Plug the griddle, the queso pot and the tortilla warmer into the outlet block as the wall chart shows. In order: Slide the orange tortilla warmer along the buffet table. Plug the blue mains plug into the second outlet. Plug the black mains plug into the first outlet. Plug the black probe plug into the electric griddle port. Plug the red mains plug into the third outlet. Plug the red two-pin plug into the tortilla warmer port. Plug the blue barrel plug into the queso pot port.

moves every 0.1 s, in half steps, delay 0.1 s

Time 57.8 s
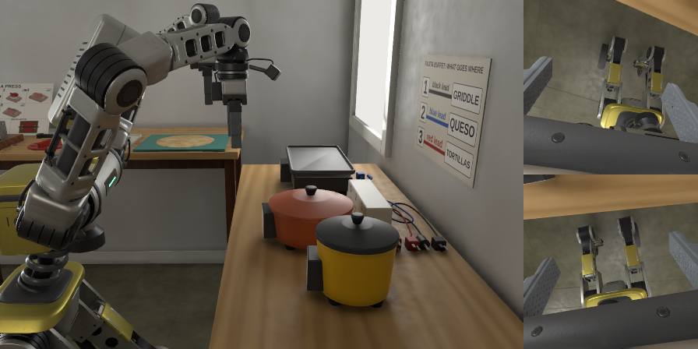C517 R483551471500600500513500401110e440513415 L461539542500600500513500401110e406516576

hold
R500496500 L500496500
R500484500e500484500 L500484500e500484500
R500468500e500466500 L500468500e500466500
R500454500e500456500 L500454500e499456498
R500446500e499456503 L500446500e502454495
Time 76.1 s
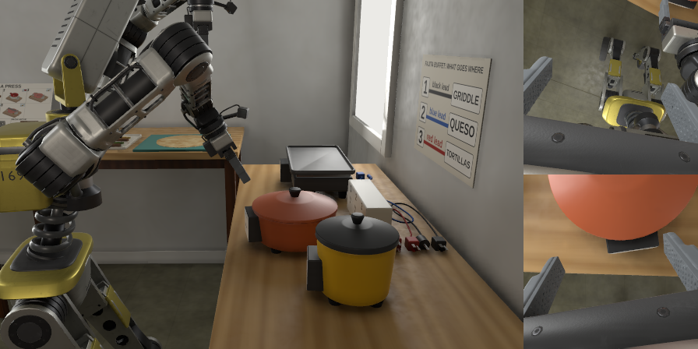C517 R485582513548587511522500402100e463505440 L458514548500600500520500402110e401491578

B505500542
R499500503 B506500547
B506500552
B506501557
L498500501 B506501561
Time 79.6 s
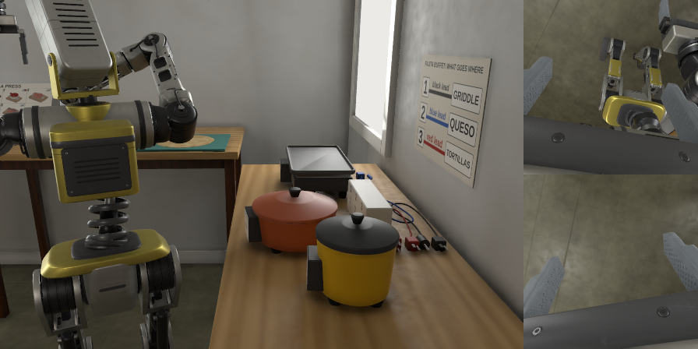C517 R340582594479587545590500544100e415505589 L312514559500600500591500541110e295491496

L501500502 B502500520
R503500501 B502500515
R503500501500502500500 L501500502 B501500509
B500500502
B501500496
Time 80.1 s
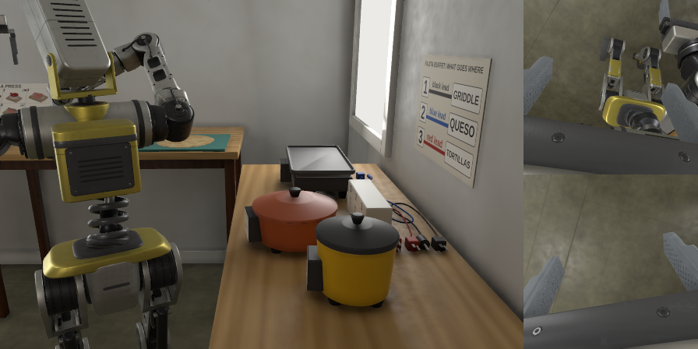C517 R336582592477587544588500547100e411505590 L309514556500600500589500545110e295491493

B502500491
B504500487
B505500482
B507500476
B508499471
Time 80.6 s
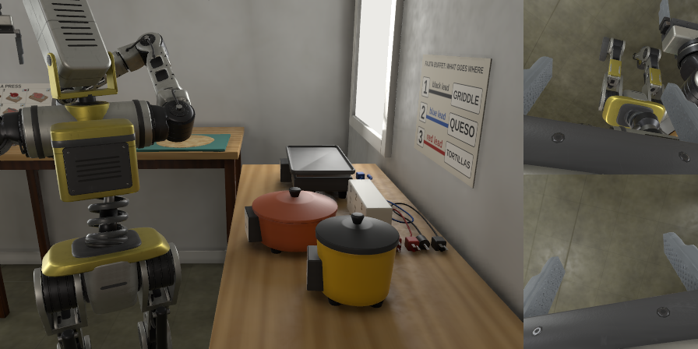C517 R340582597479587545591500542100e415505591 L311514563500600500592500540110e294491500

L501500502 B509499466
B510500462
B512500457
R500500500 B513499452
L501500502 B514499448
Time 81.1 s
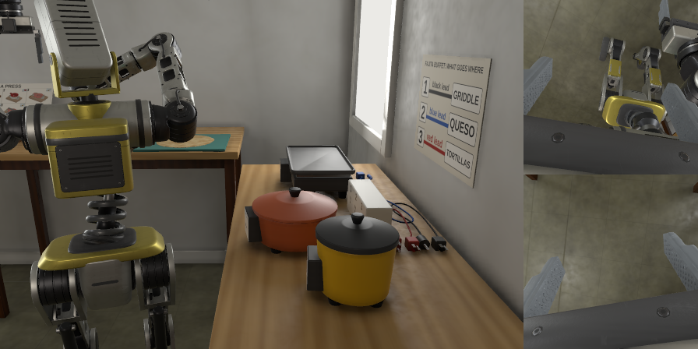C517 R353582610486587548596500528100e426505593 L319514580500600500597500526110e293491521

R503500501 B515499444
B517499440
B518499436
B518499433
B519499429
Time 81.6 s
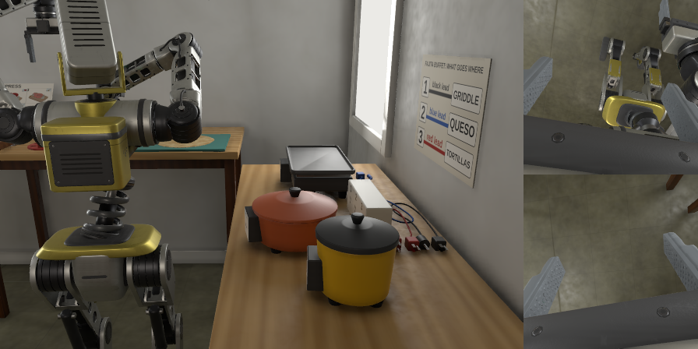C517 R375582625498587550600500505100e443505592 L336514604500600500600500503110e297491552

B520499426
B521499424
B521498422
R502500499 L502500499 B522498419
B523498417
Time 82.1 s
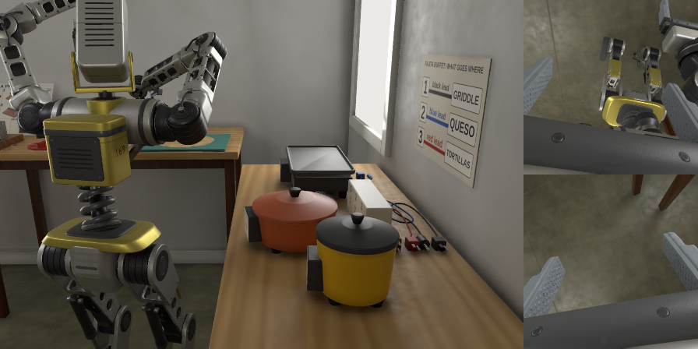C517 R408582636512587548597500476100e463505585 L364514627500600500597500474110e312491589

B523499416
B523498415
B523498414
B524498413
B524498413
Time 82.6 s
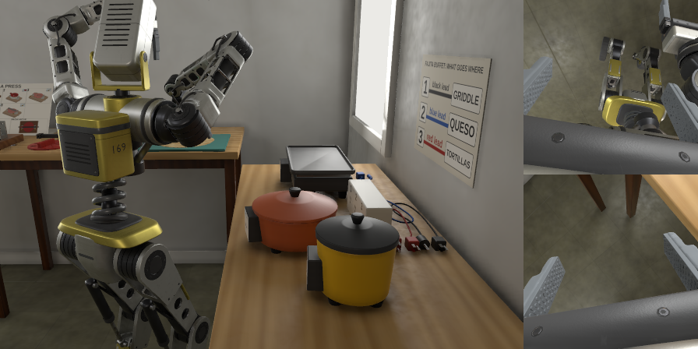C517 R446582637526587542585500447100e482505571 L401514642500600500584500445110e339491623

B524498413
B523498413
B523498413
B523498415
B523499416
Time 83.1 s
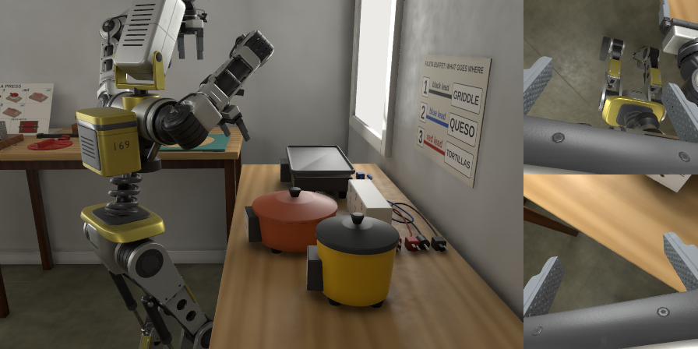C517 R482582625538587531563500422100e495505552 L442514645500600500561500421110e377491646

B522499418
L500500500 B522498419
B522498422
B521499424
B520499427
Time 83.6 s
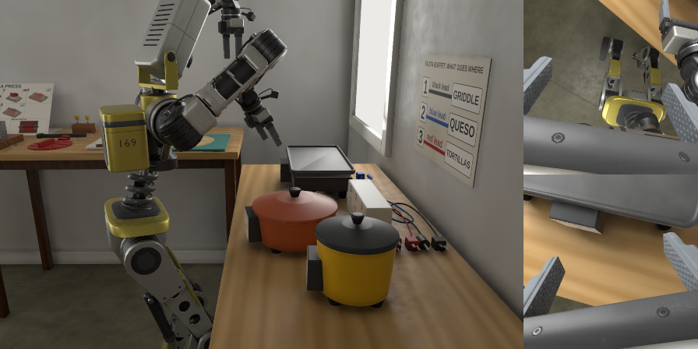C517 R511582605546587518537500407100e502505531 L479514636500600500535500406110e417491656

B519499430
B518499433
B517499436
B516499440
B515499444
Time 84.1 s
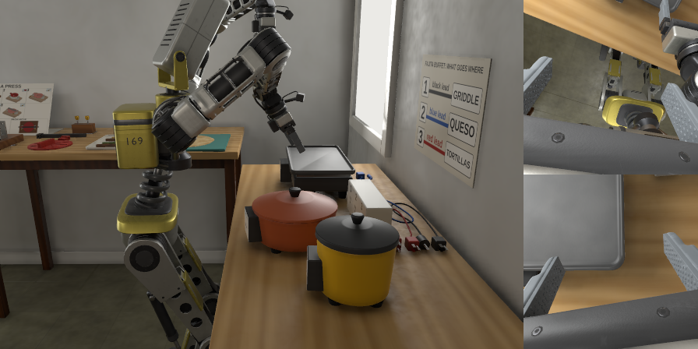C517 R530582583549587507513500401100e502505513 L506514620500600500511500401110e451491655

B514499449
B513499453
L498500501 B512500457
R501500502 B511500462
B509500467
